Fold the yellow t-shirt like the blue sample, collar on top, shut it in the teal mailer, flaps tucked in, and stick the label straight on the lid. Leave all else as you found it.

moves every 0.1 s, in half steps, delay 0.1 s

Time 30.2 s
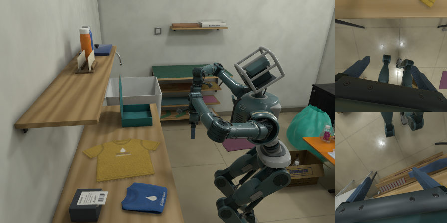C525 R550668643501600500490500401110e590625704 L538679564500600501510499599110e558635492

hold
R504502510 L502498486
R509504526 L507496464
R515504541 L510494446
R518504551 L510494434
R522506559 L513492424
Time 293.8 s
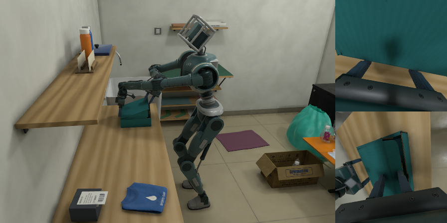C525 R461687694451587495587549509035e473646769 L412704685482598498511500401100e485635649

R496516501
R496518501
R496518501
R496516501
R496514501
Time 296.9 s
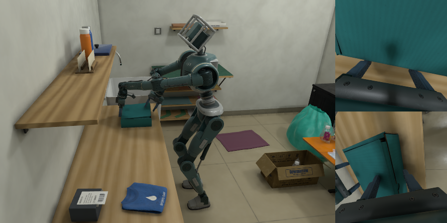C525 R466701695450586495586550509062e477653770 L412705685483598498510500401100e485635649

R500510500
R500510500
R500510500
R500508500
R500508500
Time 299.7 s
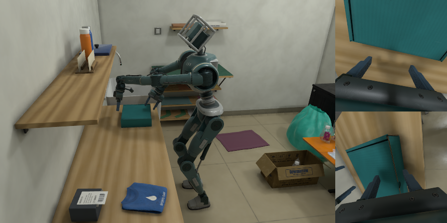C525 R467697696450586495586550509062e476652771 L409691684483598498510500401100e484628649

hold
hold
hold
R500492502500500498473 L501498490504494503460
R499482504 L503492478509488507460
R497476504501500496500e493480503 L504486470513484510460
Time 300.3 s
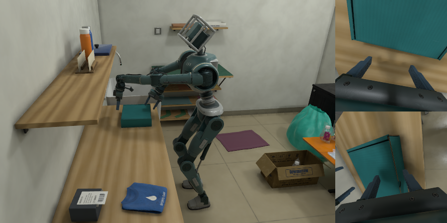C525 R467696696451587495586550509062e476652771 L409690683482598499512501401099e484627646

R497472506 L506484469514484512460
R497470508501500496500 L507484467514482512460
R497470508501500494500 L507484463516480512460
R497472508501500494500 L506482460518478515467
R497476508501500494500 L506480456518476515500e521484422
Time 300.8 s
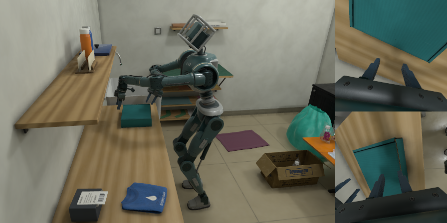C525 R466688697454589495588546509035e475647772 L411686674470595508527516405054e485624622

R495482509499500494500 L508480457518476515500
R492484513495500493500 L508484457518478515500
R490486517495498493500 L506486454518478515500
R487484518493498491500 L504486456518478515500
R487486522491498491500 L504490458516478514500
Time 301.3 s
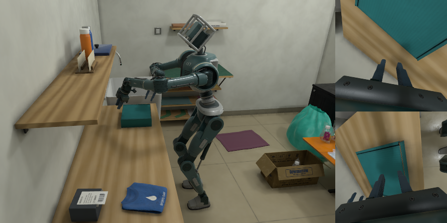C525 R464683701460591493591541509035e475644777 L413681662454587515543537418030e492621602

R486488526491500491500 L504494458516478512500
R484488528492498489500 L504496458514480512500
R482486528492498487500 L502498458514482512500
R482488530490498486500 L502500460514482512500
R482490530490498486500 L502504458514480512500
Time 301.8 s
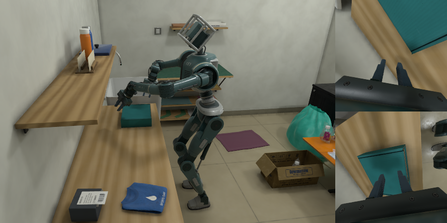C525 R460679708470594485595532507035e480641789 L414679650440578517552555434030e501624589

R479490531490498486500 L500504456516480514500e531516468
R479488531490498488500 L501504454516480514500e533514468
R482488530492498489500 L501506454514480512500
R482490530492498489500 L501506454514480512500
R482492530492498489500 L501508454516480512500
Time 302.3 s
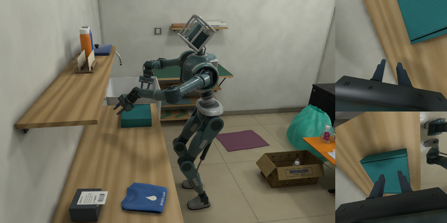C525 R455676716481595475598521507035e486639799 L414680638428567515555570454030e509629581

R482492528492498489500 L501508454516480514500
R484492526492498489500 L501506454514480514500
R487492522493498491500 L502508456512482512500
R489492521495500491500 L502508458512482512500
R490494515495500493500 L500508458512482512500
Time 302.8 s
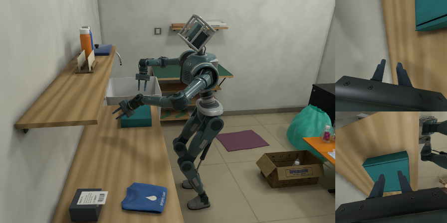C525 R450674723492594467599512507035e490637805 L414682625418556510552581475030e518636575

R493496509 L499508462513484510500
L499508464513484510500
L501506466511486510500
L501506468509486509500
L502504472509488507500
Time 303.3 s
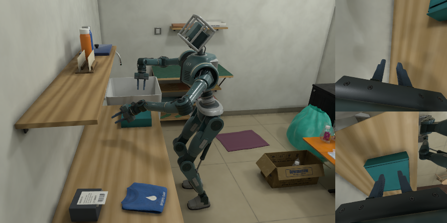C525 R449673726494594465599509507035e491637806 L414684615412547503546588492030e525642573

L501504476507490507500
L500502486505494505500
L501502496
hold
L500500500
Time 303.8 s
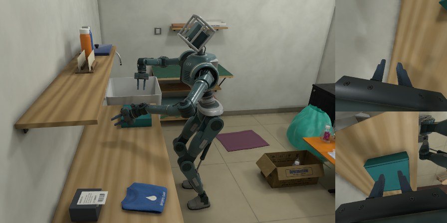C525 R449673726494594465599509507035e491637806 L415685610409542498542591501030e528645573

hold
B500501500
B500503500
B500505500
B499508500
B499510500
B499512500
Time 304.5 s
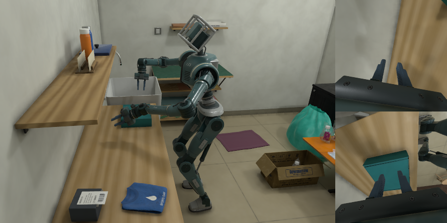C525 R449673724494594465599509507035e492637804 L415685608409542498542591501030e528645571

B499514500
B499516500
B499518500
B498520500
B498522500
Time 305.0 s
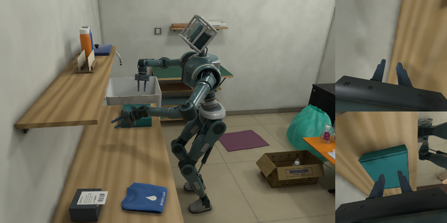C525 R451673716494594465599509507035e493637796 L417684600409542498542591501030e530645563

B498523500
B498525500
B498527500
B498529500
B498530500
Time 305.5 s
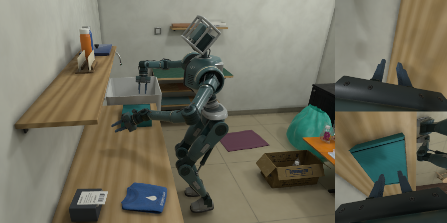C525 R454673703494594465599509507035e496637783 L420684587409542498542591501030e533645550

B498532500
B497533501
B497534501
B497535500
B497536500
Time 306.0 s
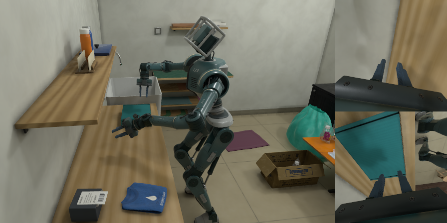C525 R458673685494594465599509507035e500637765 L424684569409542498542591501030e537645532

B497537500
B497538500
B497539500
B497539500
B497539500
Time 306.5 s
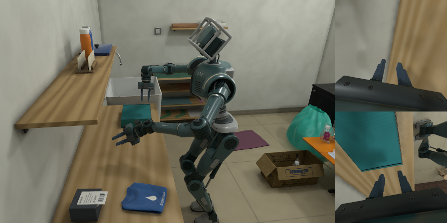C525 R462673665494594465599509507035e505637745 L428684549409542498542591501030e542645512

B497540500
B497540500
B497540500
B497540500
B497540500
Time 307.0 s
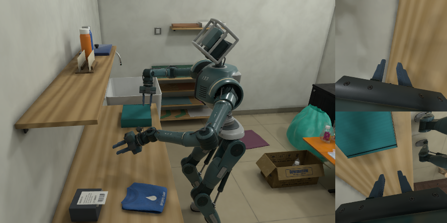C525 R467673643494594465599509507035e510637724 L433685527409542498542591501030e546645491

B497540501
B497539501
B497538500
B497538500
B497537500
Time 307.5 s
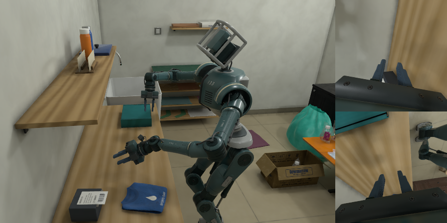C525 R472673622494594465599509507035e514637702 L438685506409542498542591501030e551645469

B497536500
B498535500
B498535500
B497533500
B497532500
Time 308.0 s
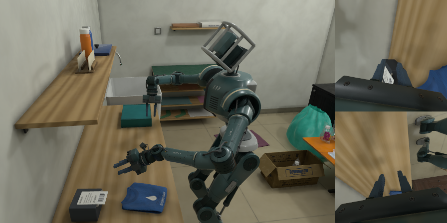C525 R476673603494594465599509507035e518637683 L442684487409542498542591501030e556645450

B498530500
B498529500
B498527500
R502500500 B498526500
B498524500
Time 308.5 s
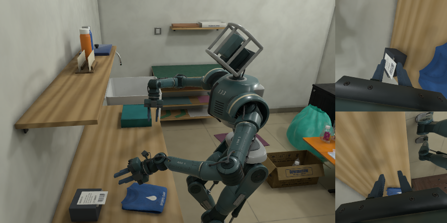C525 R480673586494594465599509507035e522637667 L446685470409542498542591501030e559645434

B498522500
B498520500
B499518500
B499516500
B499514501
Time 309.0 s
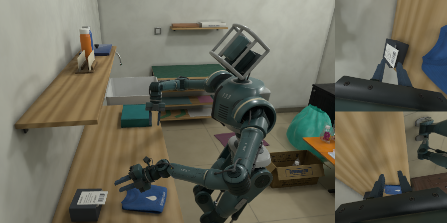C525 R483673575494594465599509507035e525637655 L449684459409542498542591501030e562645422

B499512501
B499510500
B499508499
B500506500
B500504500
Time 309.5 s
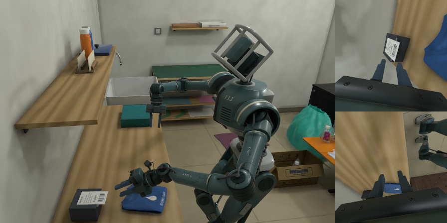C525 R484673569494594465599509508035e526637649 L450685453409542498542591501030e564645416

hold
hold
hold
hold
hold
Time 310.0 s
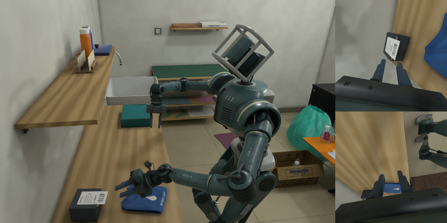C525 R484673568494594465599509508035e526637648 L450684452409542498542591501030e564645415

L496504501
L491510505500500502500
L487514508499500504500
L485514508499500504500
L483514508499500504500
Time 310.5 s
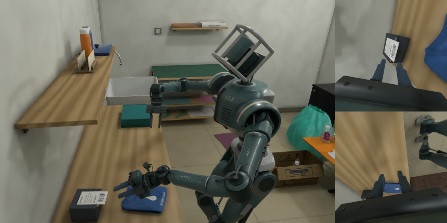C525 R484673568494594465599509508035e526637648 L448687453409540498540591501030e562647417

L480516509499500504500
L481516507501500506500
L481516507
L483518508499500504500
L485514508499500504500
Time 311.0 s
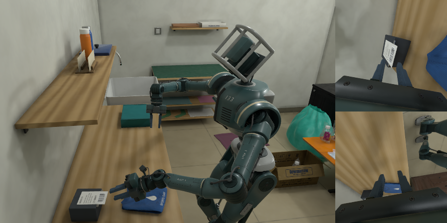C525 R484673568494594465599509508035e526637648 L443691455407537498537593501030e559652421

L487514508499500504500
L489510504
L493506503
hold
hold
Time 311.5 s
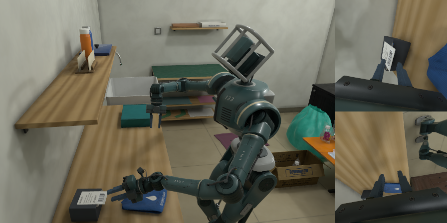C525 R484673568494594465599509508035e526637648 L440694456406535498535594501030e557656425

hold
L496500501
L492500501
L488502502
L484502500
L484502500
